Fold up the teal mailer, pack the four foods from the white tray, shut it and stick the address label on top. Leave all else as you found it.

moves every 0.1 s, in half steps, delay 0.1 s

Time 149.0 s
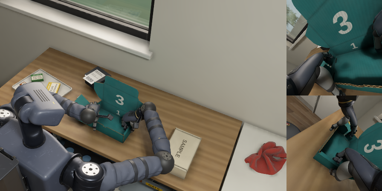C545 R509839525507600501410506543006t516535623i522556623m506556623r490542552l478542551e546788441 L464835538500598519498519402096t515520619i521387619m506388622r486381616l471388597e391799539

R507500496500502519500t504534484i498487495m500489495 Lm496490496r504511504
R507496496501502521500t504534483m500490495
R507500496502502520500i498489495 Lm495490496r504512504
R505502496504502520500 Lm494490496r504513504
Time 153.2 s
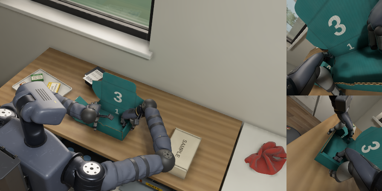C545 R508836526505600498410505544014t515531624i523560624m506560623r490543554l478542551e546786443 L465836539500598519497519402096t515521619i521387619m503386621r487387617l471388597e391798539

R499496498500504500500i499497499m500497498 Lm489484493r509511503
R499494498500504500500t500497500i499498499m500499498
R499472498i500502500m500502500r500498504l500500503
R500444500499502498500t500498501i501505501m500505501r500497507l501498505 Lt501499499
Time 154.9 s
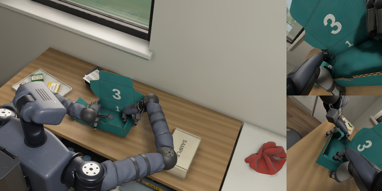C545 R510828525506600496411507546024t515527625i523566626m506567625r490540566l479539560e547782442 L465836539501598519497519402096t516520619i521387619m504384620r488386617l471388597e391798539

R496522501i500498499 L500498500m487492496r507508502
R494512502 L504496499
R492504503 L507494496500498500500m487492497e511490503
R492498503i500501500m500497499 L508488491500500500500m488492497r507507502e512486504
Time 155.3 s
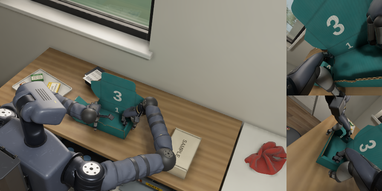C545 R509832526506600497411507546022t515527625i524564625m506565624r490540566l479539560e546784443 L466836539500598519497519402096t515520618i521387619m503384620r488387617l471388597e392798539

R494478502m500498499 L504460492496506499500m489493497r507506502e504468511
R497454503i500502501 L499424496490512501500m490494497e492442521
R501446504i500502501m500499500 L492410501490522501500m491495497r507505501e477420526
R506456504 L484420503490532501500m492496497r507504501e452408528
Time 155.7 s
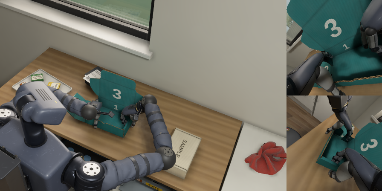C545 R508826527506600497411507546022t515527625i524566625m506564624r490540566l479539560e546780444 L466825537501599514490514402096t515520618i521387619m500382620r488388618l471388597e391787543

R508474504m500501501 L471444507494544500500m493497497e420428520
L456464512498556501500m493498498r506502500e387458508
Rm500501500 L442478517500568500500m494498499r506501500e353482494
L433482520501576497500t500501500i500499500m496499499r505500499e329492474
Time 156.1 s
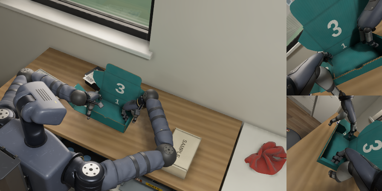C545 R509821527506600497411507546023t515527625i524566626m506565625r490540566l479539560e546779445 L459814539504599510456511411096t515520618i521387619m500382619r488389618l471388597e368776545

Rm500501500 L427486522501578497500m496500500r505499499
Rt500499500 L428490524501576497500m497502500r504497498
L437492521501568496500m498503500r504495498
L447494519501556496500m498504501r503494498
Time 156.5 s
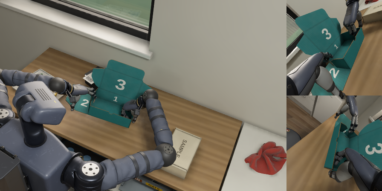C545 R509821527506600497411507546024t515527625i524566626m506566625r490540566l479539560e546779445 L445812544509599507416511448096t515521618i521385619m500380619r489391618l471388597e337773535

L466496513501536496500m499505501r503493498
Lm499506502r503492497
Lm499508502r503492497
L500500500m499509502r503492497
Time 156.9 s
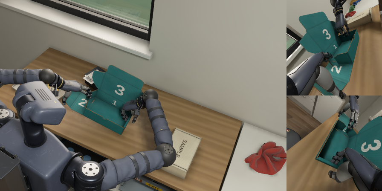C545 R509821527506600496411507546025t515526625i524566626m506568625r490540566l479539560e546779445 L439811546513599505407513467096t516521618i521386619m503380619r489388618l471388597e330772531

Lm499509502r503492497
Lt499499500m498508502
Lr502497498
R499498498 L497498499m499503501
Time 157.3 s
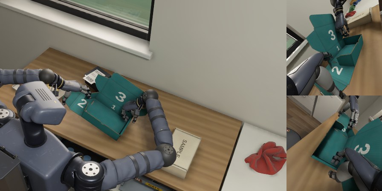C545 R509821527506600497411507546025t515526625i524566626m506567625r490540566l479539560e546779445 L439811546513599505407513467096t515521618i521386619m503388621r489381616l471388597e330772531

Lt499499500m499502501r502499499
Lm499501500r501500500
Lm499500500r501501500
Lm499499500r501502500
